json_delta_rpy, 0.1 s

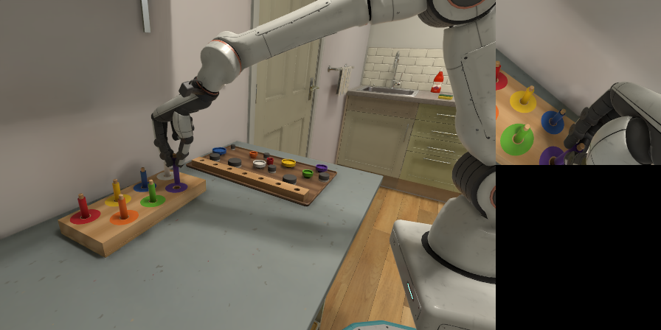R 760 -3 976, 3 -1 -100, 98 -21 3, 3, tips 22 53 176, 34 75 178, 9 79 178, -14 61 80, -31 60 72. Base. Camera 405 593 1248, 24 -89 -39, -96 -27 3

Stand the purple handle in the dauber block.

{"arm": {"grip": 0.00, "thumb": {"thumb_x": -0.1, "thumb_y": -3.1, "thumb_z": 1.1}, "index": {"index_x": 0.7, "index_y": 1.6, "index_z": 0.7}, "middle": {"middle_x": 0.3, "middle_y": 1.7, "middle_z": 0.7}}}
